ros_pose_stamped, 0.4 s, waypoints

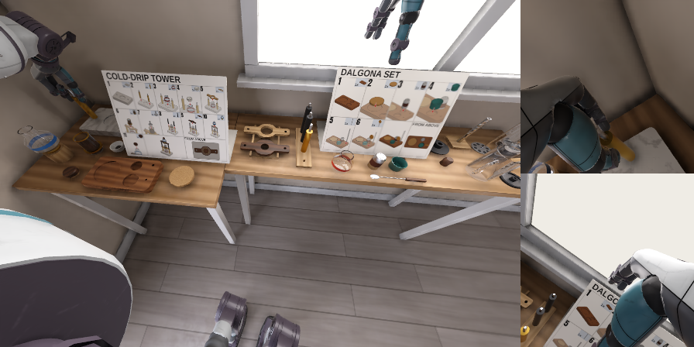R 781 -78 383, -1 1 -100, 94 34 0, 119, tips 21 -14 152, 30 130 154, 6 130 155. L 560 965 134, 2 0 -100, 23 -97 1, 17, tips 22 -31 153, 23 -84 155, 8 -53 91. Base. Camera 220 25 555, 52 19 -83, 35 -94 0
right_pose: {position: {x: 0.7809, y: -0.0779, z: 0.3825}, orientation: {x: -0.575, y: -0.818, z: -0.002, w: 0.005}}
right_gripper: {position: 0.1190}
right_thumb: {thumb_x: 0.0213, thumb_y: -0.0136, thumb_z: 0.1519}
right_index: {index_x: 0.0299, index_y: 0.1296, index_z: 0.1536}
right_middle: {middle_x: 0.0058, middle_y: 0.1303, middle_z: 0.1545}
left_pose: {position: {x: 0.5595, y: 0.9647, z: 0.1339}, orientation: {x: 0.993, y: 0.118, z: 0.012, w: 0.001}}
left_gripper: {position: 0.0169}
left_thumb: {thumb_x: 0.0218, thumb_y: -0.0314, thumb_z: 0.1532}
left_index: {index_x: 0.0229, index_y: -0.0841, index_z: 0.1546}
left_middle: {middle_x: 0.0084, middle_y: -0.0532, middle_z: 0.0908}
base: {forward: 0.0000, left: 0.0000, turn_left: 0.000}

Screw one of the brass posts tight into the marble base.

right_pose: {position: {x: 0.7809, y: -0.0777, z: 0.3825}, orientation: {x: -0.575, y: -0.818, z: -0.002, w: 0.006}}
right_thumb: {thumb_x: 0.0212, thumb_y: -0.0135, thumb_z: 0.1519}
right_middle: {middle_x: 0.0057, middle_y: 0.1302, middle_z: 0.1545}
left_pose: {position: {x: 0.5595, y: 0.9617, z: 0.1321}, orientation: {x: 0.946, y: 0.324, z: 0.002, w: 0.000}}
left_gripper: {position: 0.0162}
left_thumb: {thumb_x: 0.0218, thumb_y: -0.0324, thumb_z: 0.1532}
left_index: {index_x: 0.0228, index_y: -0.0840, index_z: 0.1546}
left_middle: {middle_x: 0.0081, middle_y: -0.0539, middle_z: 0.0926}
